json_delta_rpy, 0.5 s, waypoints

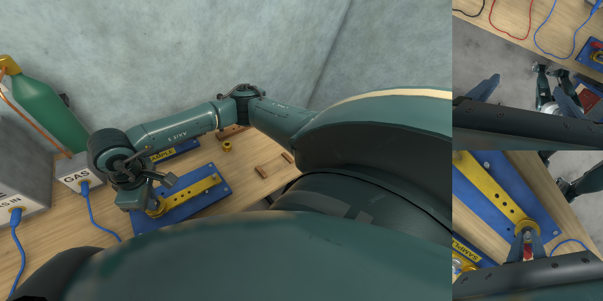R 359 -29 75, 0 0 -100, -79 61 0, 16. L 259 327 326, 0 0 -100, 0 -100 0, 110. Base. Head -41 50. Camera 87 -51 512, 49 -42 -77, -66 -76 0

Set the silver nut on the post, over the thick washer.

{"right": {"position": {"x": 0.6, "y": 0.8, "z": -1.0}, "rotation": {"roll": 0.1, "pitch": 0.0, "yaw": -58.9}, "grip": 0.11}, "left": {"position": {"x": 0.2, "y": 0.1, "z": -0.1}}, "base": {"forward": -0.2, "left": 0.0, "turn_left": 0.0}}
